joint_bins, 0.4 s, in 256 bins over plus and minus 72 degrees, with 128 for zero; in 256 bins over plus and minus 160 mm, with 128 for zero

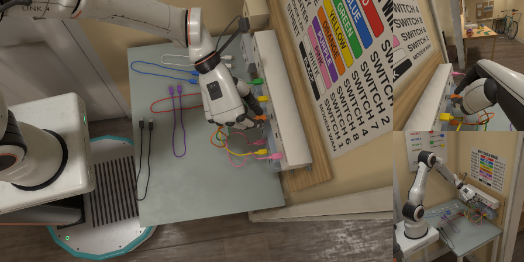R joints -17 24 113 131 -71 23, 669 -45 244, 63 -21 -75, -28 -96 2, 1, tips 21 50 177, 23 81 179, 9 64 89, -15 60 79, -31 60 72. Torso joints 556. Camera 451 -270 920, 7 32 -95, 97 -24 -1

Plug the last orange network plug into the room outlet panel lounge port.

129 129 125 128 128 127 1 128 128 128 128 128 128 128 128 128 128 128 128 128 128 128 128
